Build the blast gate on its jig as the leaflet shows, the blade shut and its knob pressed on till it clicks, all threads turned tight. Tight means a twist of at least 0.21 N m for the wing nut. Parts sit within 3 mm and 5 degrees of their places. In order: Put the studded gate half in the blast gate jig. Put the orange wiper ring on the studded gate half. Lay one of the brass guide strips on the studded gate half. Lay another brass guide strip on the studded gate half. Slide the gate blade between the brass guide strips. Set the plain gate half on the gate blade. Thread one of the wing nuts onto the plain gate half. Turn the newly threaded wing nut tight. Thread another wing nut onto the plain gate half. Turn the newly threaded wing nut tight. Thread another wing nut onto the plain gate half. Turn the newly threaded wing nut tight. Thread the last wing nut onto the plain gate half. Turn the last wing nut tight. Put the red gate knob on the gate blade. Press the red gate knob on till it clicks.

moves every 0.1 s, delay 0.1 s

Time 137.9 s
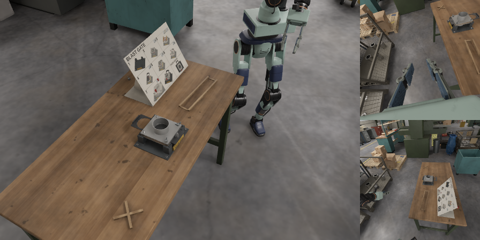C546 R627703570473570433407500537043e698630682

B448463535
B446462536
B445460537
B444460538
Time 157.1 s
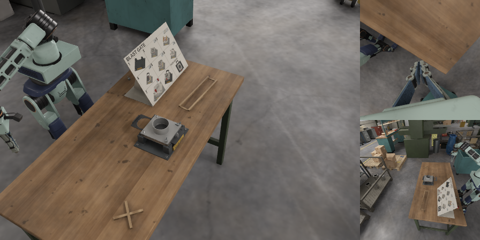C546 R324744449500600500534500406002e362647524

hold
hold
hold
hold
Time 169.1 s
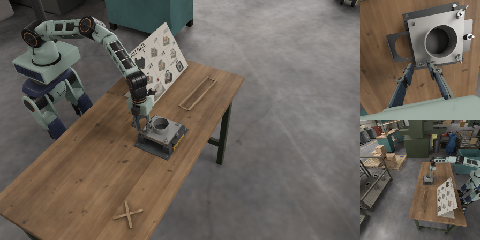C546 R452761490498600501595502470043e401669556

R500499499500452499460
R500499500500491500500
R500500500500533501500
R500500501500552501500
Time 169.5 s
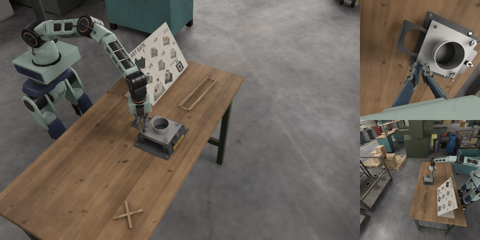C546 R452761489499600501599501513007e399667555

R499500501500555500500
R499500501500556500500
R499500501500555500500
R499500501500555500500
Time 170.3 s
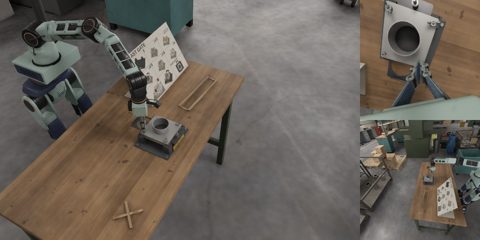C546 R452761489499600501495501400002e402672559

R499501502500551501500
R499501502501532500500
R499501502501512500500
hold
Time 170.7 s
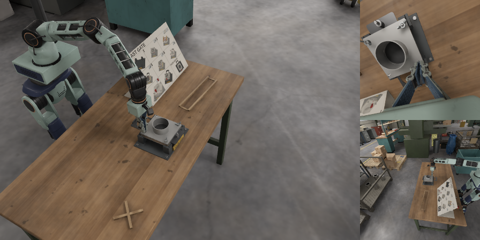C546 R452761489500600501440501420002e403674560

hold
R499500502500476500537
R499500502500453500500
R499500501500445500500
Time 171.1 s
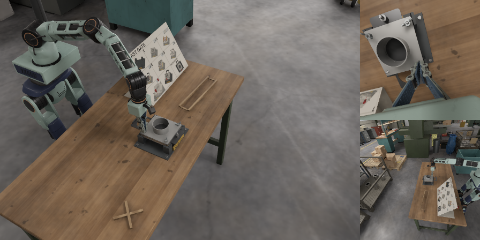C546 R452761489499600501460501409007e403673560

R500500499500444500500
R501501499500444500500
R500500500500444500500
R500499500500445500500
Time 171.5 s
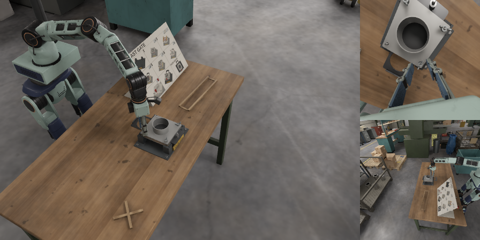C546 R452761490499600501541502409043e402671558

R500499500500445500500
R500500500500445500500
R500500500500445500460
R500500500500445500460
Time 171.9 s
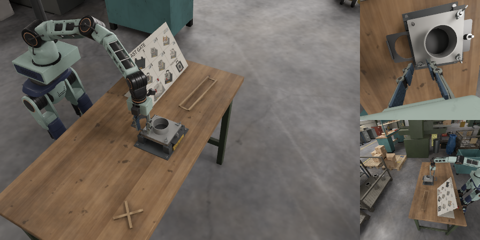C546 R452761490498600501592502460043e401669556

R500500500500452500460
R500500500500492500500
R500500500500532500500
R500500500500552500500
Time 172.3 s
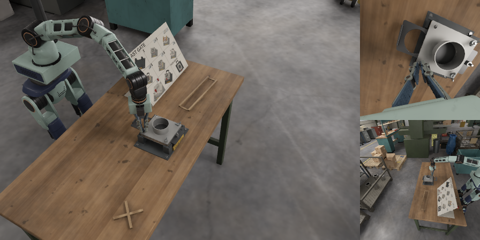C546 R452761490498600501600502505003e399667555

R499500500500556500500
R499500500500555500500
R499500501500555500500
R499500501500556500500
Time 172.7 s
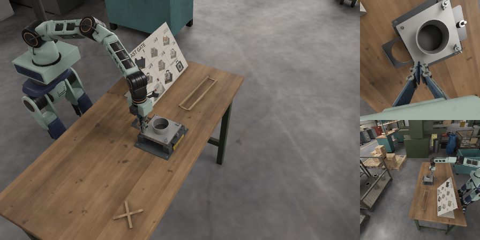C546 R452761489499600501571501430002e401670557

R499500501501556500500
R499500501501555500500
R498500501501554500500
R498501501500555500500
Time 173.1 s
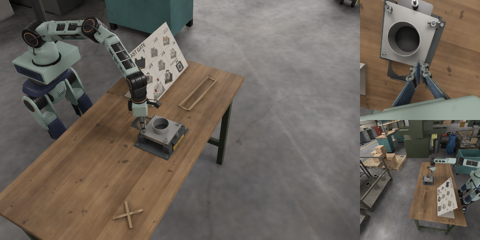C546 R452761489499600501496501400002e402672559

R498501502500549500537
R499500502500508500500
R500500501500468500500
R500501499500448500500
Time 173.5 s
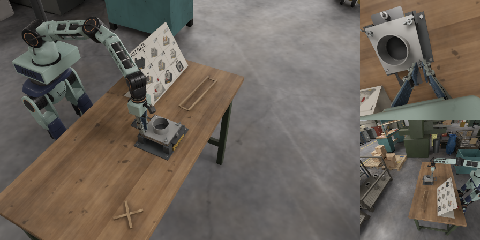C546 R452761490499600501461501408023e403673560

R500500499500445500500
R500499500500445500500
R500499500500445500500
R500500500500445500500e499498498
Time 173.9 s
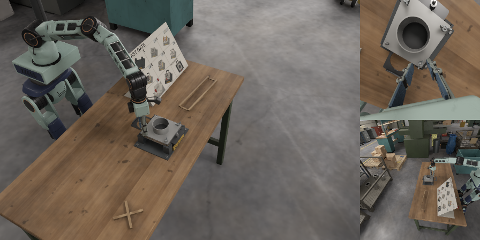C546 R452761490499600501541502409043e402671558

R500500499500445500500
R501500500500445500500
R500499500500446500460
R500500501500445500460
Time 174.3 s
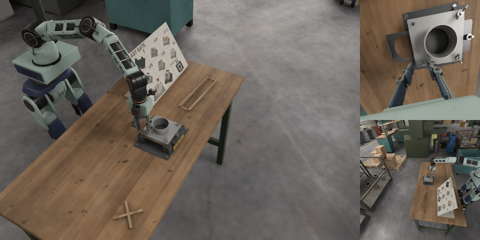C546 R452761490498600501595502469043e401670557

R500500500500452500460
R500500499500492500466
R500500500500532500500
R500500500500552500500
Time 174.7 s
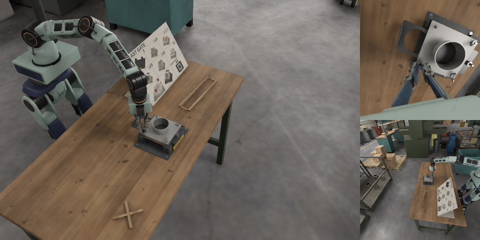C546 R452762490498600501600502505005e400668556

R499499500500555500500
R499499500500556500500
R499500500500556500500
R498500501500556500500
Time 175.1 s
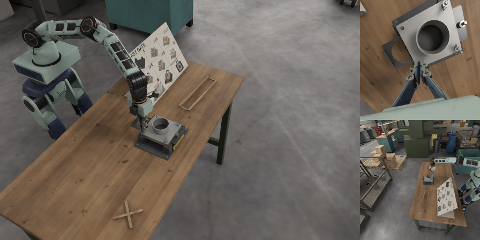C546 R452762489499600501571502430002e401671557

R498500501501556500500
R498500501501556501500
R498500501501556501500
R498500502500555501500
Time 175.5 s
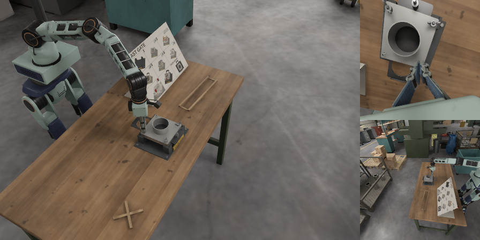C546 R452761489499600501495501400002e403673559

R498500502500551501500
R498500502501532500500
R498500502501512500500
hold
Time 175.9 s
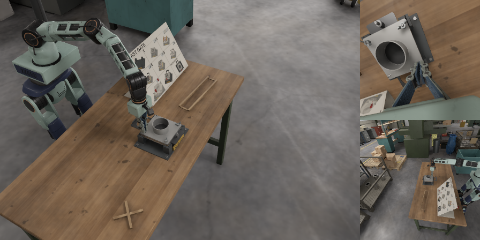C546 R452761489500600501440501420002e403674560

hold
R498500503500476501537
R498500503500453501500
R500500501500445500500
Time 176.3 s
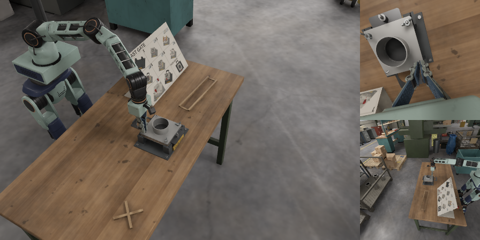C546 R452761490499600501460500408011e403674560

R500500499500445500500
R500500499500445500500
R500499500500444500500
R500500500500445500500
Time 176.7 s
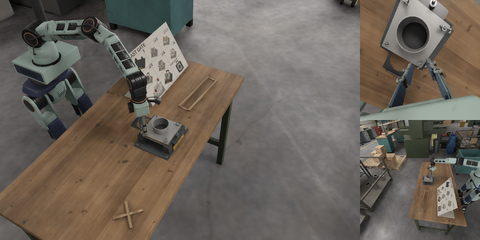C546 R452761490499600501541501409043e402672559

R500500500500445500500
R500500500500445500500
R500499500500445500460
R500500500500445500460
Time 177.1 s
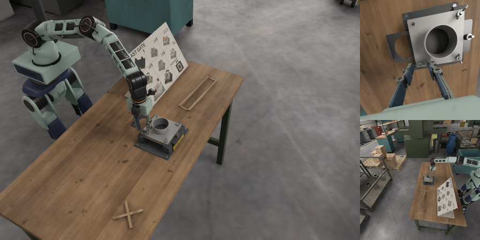C546 R452762490499600501595502470043e401669557

R500500500500453500460
R500500500500492500464
R500500500500533500500
R500499500500552500500
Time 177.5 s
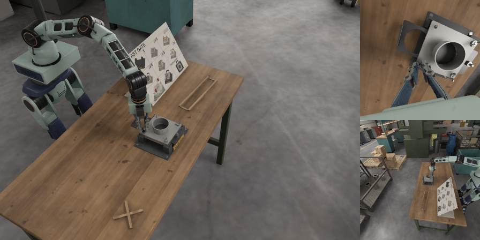C546 R452762490499600501600501505006e400667556

R500500500501555501500
R499500500501555500500
R499500501500556500500
R499500501500556500500
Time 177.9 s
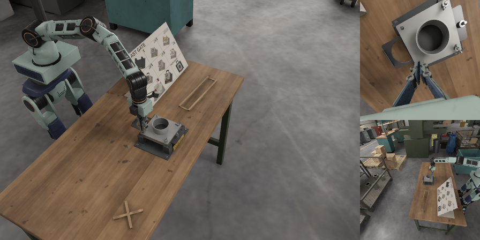C546 R452761489499600501571501429002e401670557

R499500501501555501500
R499500501501556501500
R498500501500556500500
R498500502500554501500
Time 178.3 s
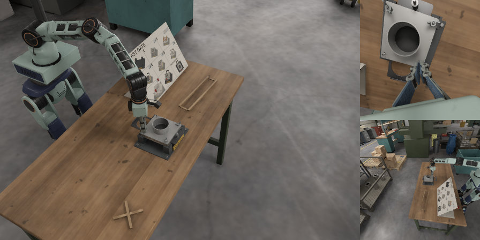C546 R452761489499600501496501400002e402673558

R498500502501548501537
R498500502501510500500
R499500501500468500500
R501500500500449500500
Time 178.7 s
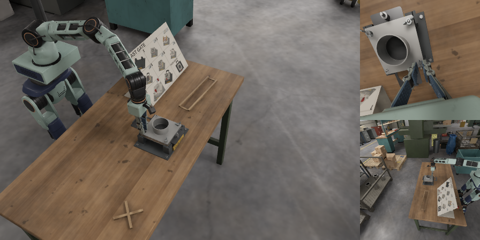C546 R452761490500600501461501408023e403674560

R501500499500445500500
R500499500500444500500
R500500500499445500500
R500500500499445500500
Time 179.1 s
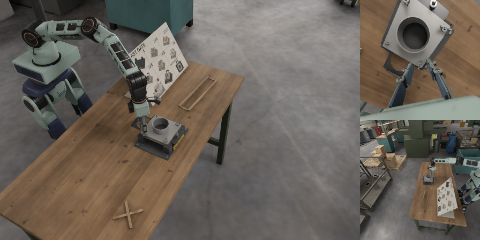C546 R452761490499600501542502409043e402672558

R500500500500446500500
R500499500500445500500
R499500500500446500460
R500500500500445500460
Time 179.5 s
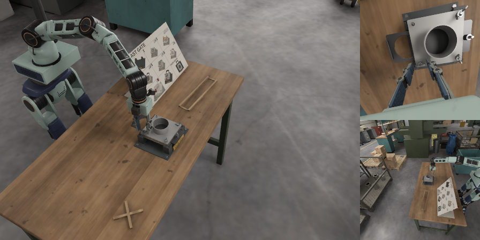C546 R452761490499600501595502470043e401669557

R500499499500452500460
R500500500500491500500
R500500500500533500500
R500500500500552501500
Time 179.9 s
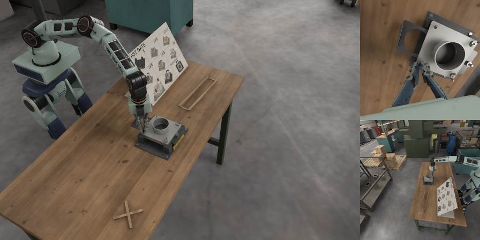C546 R452762490499600501600501506003e400667555

R499500500500556500500
R499500500500557500500
R499500501500557500500
R499500501501555500500
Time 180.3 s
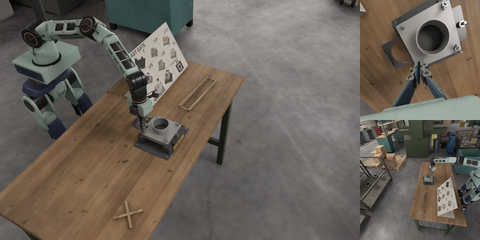C546 R452762489499600501571501429002e401670557

R498500501501555500500
R498500501501556501500
R498500501501556501500
R498500502500555501500
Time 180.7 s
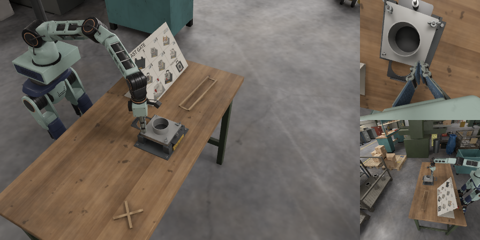C546 R452761489500600501495501400002e402672559

R498500502500552501500
R498500502501533501500
hold
R498500503501502501500
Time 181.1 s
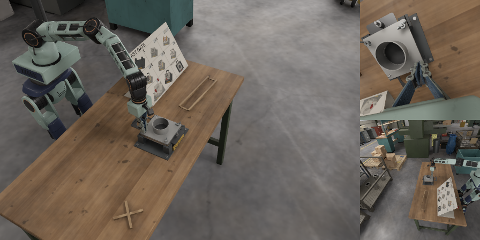C546 R452761489500600501440500420002e403674560

hold
hold
R498500503501476501537
R498500503501453501500
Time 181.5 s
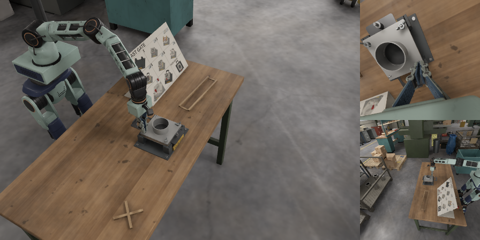C546 R452761489500600500442500418002e403674560

R499500502501444500500
R500500500500444500500
R500500499500445500500e498498499
R500500500500444500500
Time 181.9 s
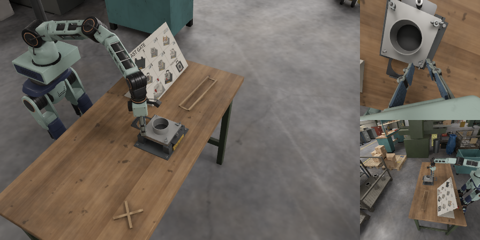C546 R452761490499600501521501402043e402672559

R500500500500444500500
R500500500500445500500
R500500500500446500500
R500499500500445500460
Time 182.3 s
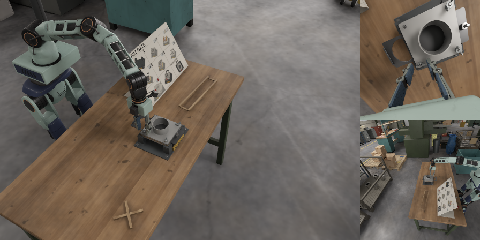C546 R452762490498600501587502451043e401671558

R500499500500446500460
R500500500500450500460
R500500499500479500500
R501499499500510500500
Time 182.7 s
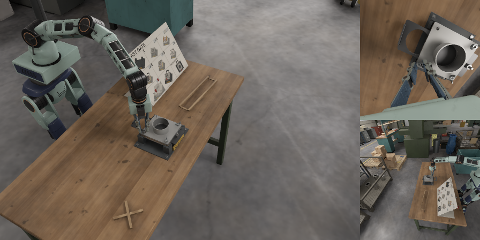C546 R452762490498600501598501522013e400668556

R500499499500524500500
R499499499500528500500
R499499499500528500500
R499499499500528500500
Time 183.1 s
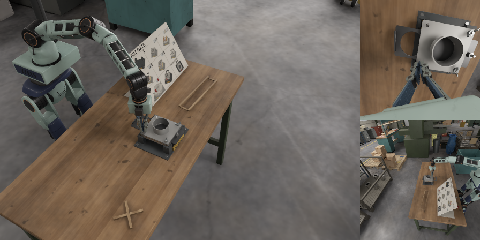C546 R452762490499600501600502494003e400669556

R498499499500528500500
R498499499500526501500
R498499499500517501500
hold
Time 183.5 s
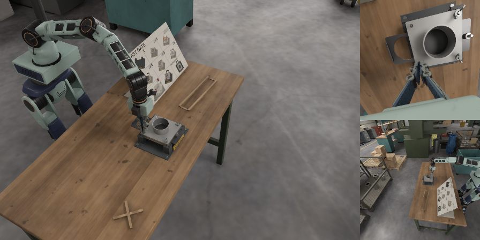C546 R453762490499600502589502455002e401670557

hold
R497499500499503500537
hold
R498499499500502501500
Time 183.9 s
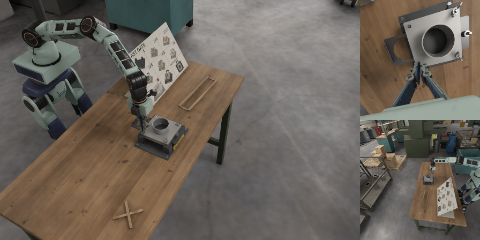C546 R452761490499600501588501452007e401670557

hold
R500501500
hold
R500499501
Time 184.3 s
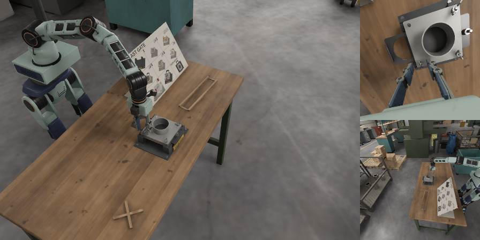C546 R452761489498600501587502451043e401670557

R500491500
R500483500
R500479500
R500481500
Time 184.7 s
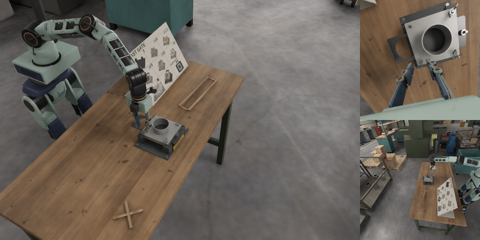C546 R452758490499600501587502451043e401668557

R500489500
hold
R500500500
hold
R500498501
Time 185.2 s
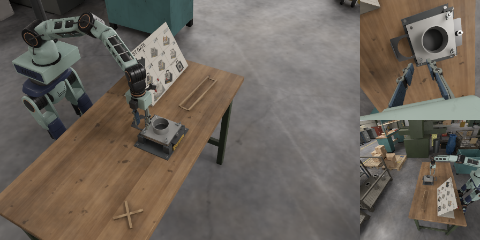C546 R452752490499600501587502451043e400666558

R498490506500499500500
R496480514500496500500
R493475527500492500500
R490474538500489500500
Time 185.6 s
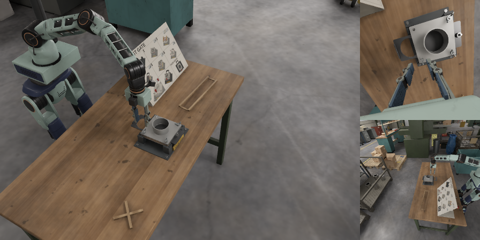C546 R451748492499600501589502454043e400662561

R488475544500488500500
R486475545500488501497
R487475545500488501500
R488475544500487501500
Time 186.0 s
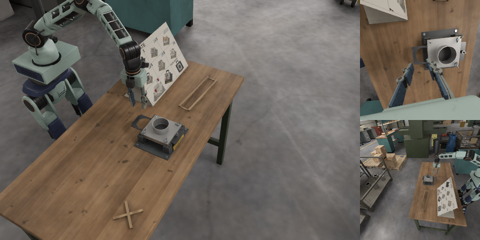C546 R446737511500600501595500470041e395645579

R487475544500487501500
R487474544500488501500
R488474544501488501500e475476528
R488475544501487501500
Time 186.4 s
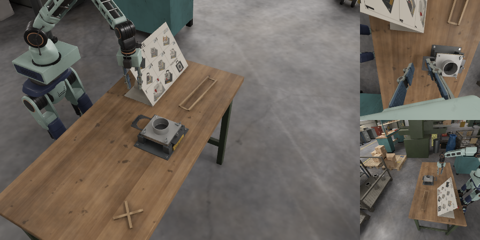C546 R441726530500600500599500488040e385631593

R488475545500487501500
R487475544500488501500
R487476545501488501500
R487477546501487501500e466483515
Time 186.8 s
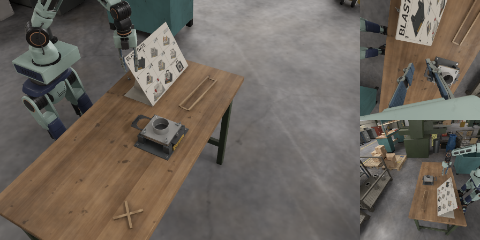C546 R436715549500600500600500508040e371620604

R487483548500487501500e470489520
R487489551500486501497e472492522
R487495551500486501500e474495522
R486500549500486501500e476497520
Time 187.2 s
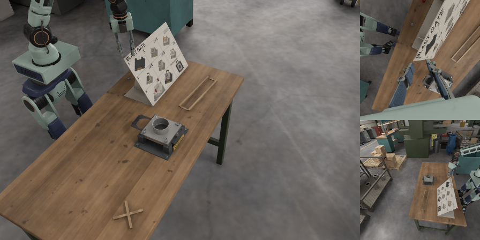C546 R430707571500600500596500528039e356614612

R487511546501487501500e480498515
R489523542501489500500
R492536533501491500500
R494544525500493501500
